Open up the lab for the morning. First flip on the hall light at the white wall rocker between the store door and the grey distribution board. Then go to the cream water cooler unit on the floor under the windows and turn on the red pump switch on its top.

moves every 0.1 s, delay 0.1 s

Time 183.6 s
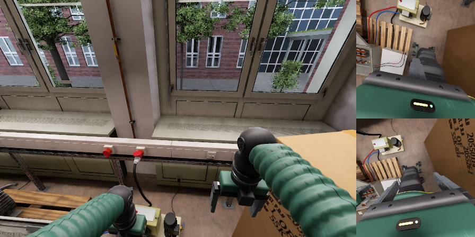C529 R542614307500600500600500491110e547549229 L458660303500600500600500490000e451549237 E506529

B560501500
B557501500
B554501499
B551501499
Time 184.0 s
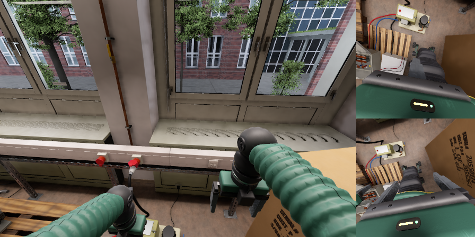C529 R542614307500600500600500491110e548549229 L459660303500600500600500490000e452549237 E506529

B548501500
B545501500
B542501500
B538501500
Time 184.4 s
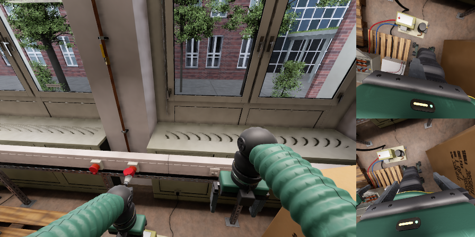C529 R542614307500600500600500491110e547549229 L459660303500600500600500490000e452549237 E506529

B533501500
B529501500
B526500500
B522500500
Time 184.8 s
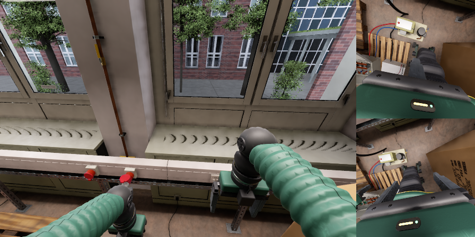C529 R542614307500600500600500491110e548549229 L459660303500600500600500490000e452549237 E506529

B518500500
B514501500
B509500500
B505500500
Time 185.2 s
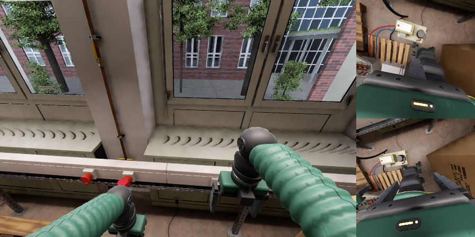C529 R542614307500600500600500491110e547549228 L459660303500600500600500490000e451549237 E506529

hold
hold
hold
hold
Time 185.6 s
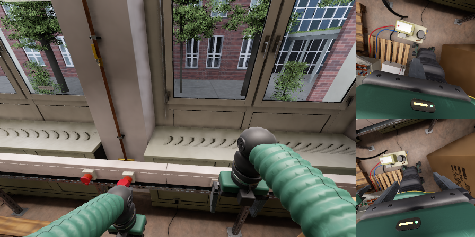C529 R542614307500600500600500491110e548549230 L459660303500600500600500490000e452549238 E506529

hold
E501501
E516517
E542545
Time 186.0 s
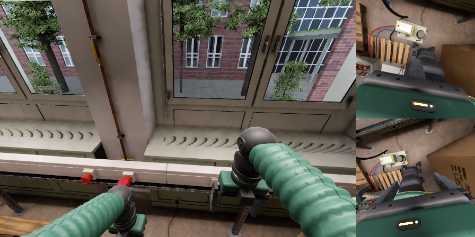C530 R543613307500600500599500489110e548549229 L460660304500600500599500489000e452549238 E507530

E572577
E591597
E593599
E574579
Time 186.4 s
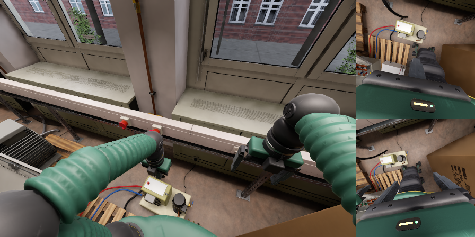C550 R567606292500600500590500457110e545541217 L487652317500600500590500457000e458541258 E526551

hold
hold
hold
hold
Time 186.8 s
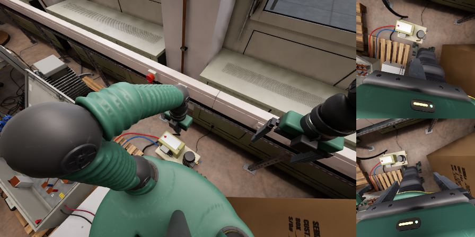C560 R575603284500600500583500444110e543539213 L500650321500600500583500444000e462539267 E535560

hold
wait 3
R499501499 L499501499
R499505499e500507500 L499505499e500507500
R499510498e500512500 L500510499e499512499
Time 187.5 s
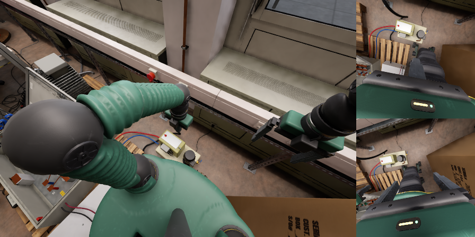C560 R575604284500600500583500444110e543539213 L500650321500600500583500444000e463539267 E535560

R500513498e500516500 L500513499e499516499
R500516499e500518500 L500515499e500518499
R500519499e500521500 L499519499e500521500
R499523499e500522500 L499523499e501522501
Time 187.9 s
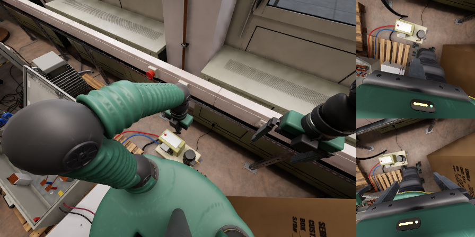C560 R575604284500600500583500444110e542539213 L500650321500600500583500444000e462539267 E535560

R499526499e500522500 L500526499e502522503
R499524499e500522500 L500524499e501522502
R500522499e500522500 L500522499e500522501
R500520499e500522500 L499520499e500522499
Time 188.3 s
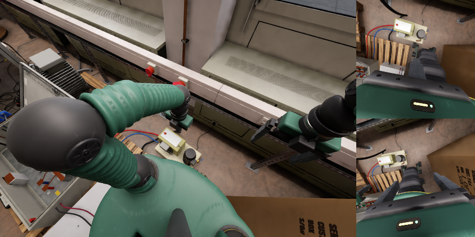C560 R575605284500600500583500444110e542539213 L500651321500600500583500444000e463539268 E535560

R499520498e500522500 L499520499e500522499
R499520498e500522500 L499520499e500522500
R500520499e500521500 L500521499e500521500
R500519499e500521500 L500519499e500521500
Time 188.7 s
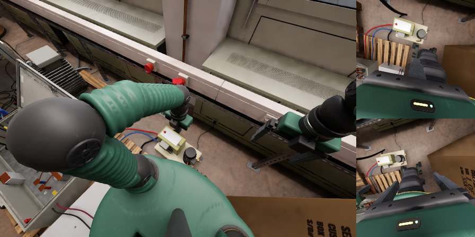C560 R575605284500600500583500444110e543539213 L500652321500600500583500444000e463539268 E535560

R500520499e500521500 L500520499e500521500
R499520499e500521500 L500519499e499521500
R499519499e500521500 L499519498e499521499
R499518499e500521500 L499518499e499521499
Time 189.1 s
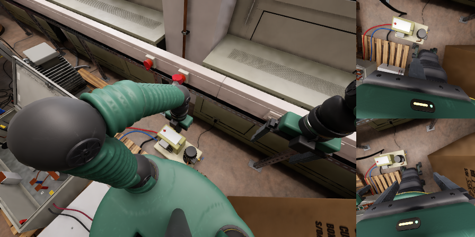C560 R575605284500600500583500444110e542539213 L500651321500600500583500444000e463539268 E535560

R500520498e500521500 L499520499e500521500
R500520498e500521500 L500520499e501521500
R499519499e500521500 L500520499e500521500
R499518499e500521500 L500519499e499521499
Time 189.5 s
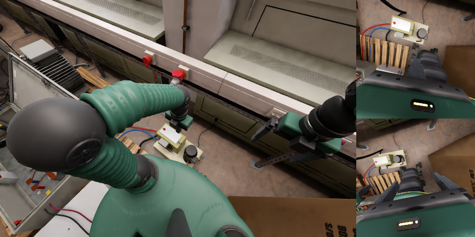C560 R575605284500600500583500444110e542539213 L500651321500600500583500444000e463539268 E535560

R499520499e500521500 L499520499e500521500
R500520499e500521500 L499519499e500521500
R500521499e500521500 L500520499e500521500
R500519499e500521500 L500519499e500521499
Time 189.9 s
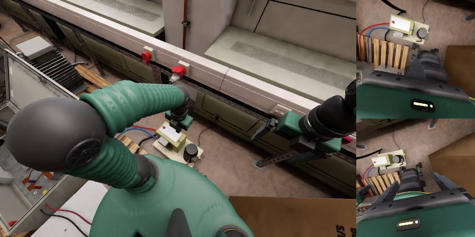C560 R575605284500600500583500444110e543539213 L500651321500600500583500444000e463539268 E535560

R499519499e500521500 L499519499e500521500
R499520499e500521500 L499519499e500521500
R499520499e500521500 L500520499e500521500
R500519499e500521500 L500520499e500521500
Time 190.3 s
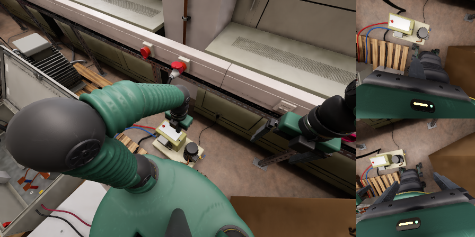C560 R575605284500600500583500444110e543539213 L500651321500600500583500444000e463539268 E535560

R500519499e500521500 L500520499e500521500
R500520499e500521500 L500520499e500521500
R499519499e500521500 L499519499e500521500
R499519499e500521500 L499518499e499521500
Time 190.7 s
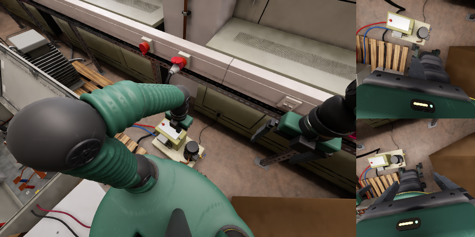C560 R575605284500600500583500444110e542538213 L500651321500600500583500444000e463538268 E535560

R500519499e500521500 L500518500e500521500
R500519499e500521500 L500519500e500521500
R500517499e500521500 L500517499e499521498
R499513499e500521500 L499514499e497521496
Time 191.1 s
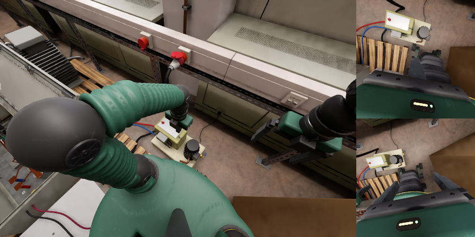C560 R575604284500600500583500444110e542539213 L500651321500600500583500444000e463539267 E535560

R499509498e500515500 L499510499e498515498
R499506498e500508500 L500506499e500508500
Le501503501
hold
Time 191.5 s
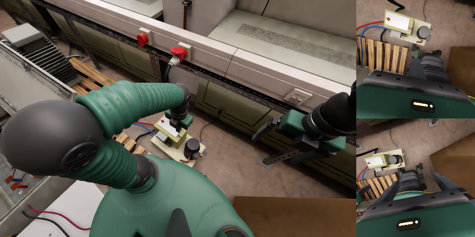C560 R575603284500600500583500444110e542539213 L500649321500600500583500444000e462539267 E535560

hold
L495507507500497500539
L491517516500494500500
L487526527500490500500
